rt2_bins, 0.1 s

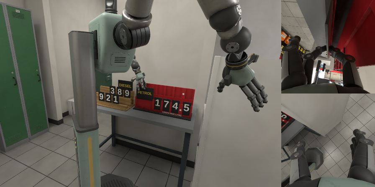R 356 -563 382, 58 8 -81, 0 -100 -10, 126, tips 0 -75 145, 23 74 147, 0 74 147, -23 74 147. L 459 267 206, 20 -50 -84, 84 53 -12, 0, tips 0 8 144, 23 -79 145, 0 -7 146, -23 -87 141. Base. Camera -238 -831 529, 49 82 -28, 86 -50 4

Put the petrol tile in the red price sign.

0 128 128 128 128 128 128 0 128 128 128 128 128 128 128 128 128 128 128 128 128 127 115 128 128 128 255 128 128 128 128 128 128 128 128 128 128 128 128 128 128 128
